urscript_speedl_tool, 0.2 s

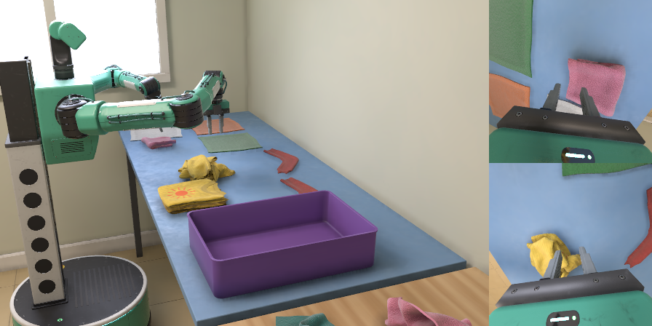R -127 587 2006, 0 100 0, 95 0 32, 35. L -378 656 2311, 29 95 10, -90 30 -31, 40. Base. Camera 740, -1 34 94, 100 2 0

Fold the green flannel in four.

speedl(in_tool([0.000, 0.000, 0.000, 0.00, 0.00, 0.00]), a=5) # right
rq_move(173) # right
speedl(in_tool([0.000, 0.000, 0.000, 0.00, 0.00, 0.00]), a=5) # left
rq_move(163) # left
set_base([0.236, 0.000, 0.01])
